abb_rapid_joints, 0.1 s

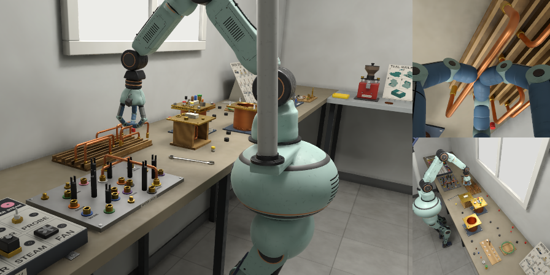R joints -7 30 104 -2 37 8, 499 60 947, 6 0 -100, 100 0 6, 1, tips 0 -13 132, 6 4 132, -5 3 132. Torso joints 304. Base. Camera -363 1100 1306, 45 -85 -28, -88 -48 5
MoveAbsJ [-7.0,29.7,103.7,-1.8,37.4,8.5], vmax, fine, tool0;
g_MoveTo 1.4;
Set_thumb [0.0,-13.4,131.8];
Set_index [5.8,3.6,131.6];
Set_middle [-4.8,3.4,131.9];
Set_torso [303.6];
Set_base [0.0,0.0,0.0];

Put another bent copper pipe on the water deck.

MoveAbsJ [-10.8,26.1,108.0,-2.8,37.0,13.1], vmax, fine, tool0;
g_MoveTo 8.6;
Set_thumb [0.0,2.8,119.4];
Set_index [-14.0,-8.1,110.8];
Set_middle [15.4,-9.2,110.2];
